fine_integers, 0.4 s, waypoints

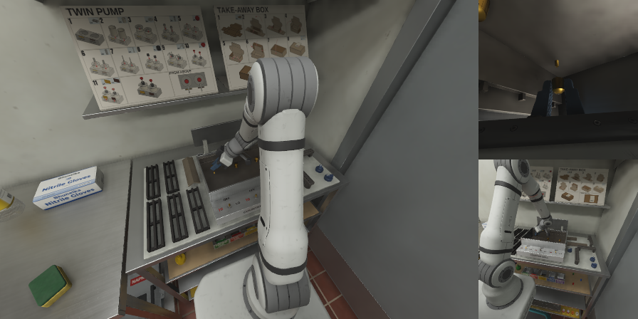R 551 40 992, 30 57 -76, -89 46 0, 17. Base. Camera 2 121 1542, 68 -25 -68, -35 -94 0
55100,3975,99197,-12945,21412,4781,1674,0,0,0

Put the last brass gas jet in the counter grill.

54983,3697,97453,-12943,21490,4708,0,15,0,-1
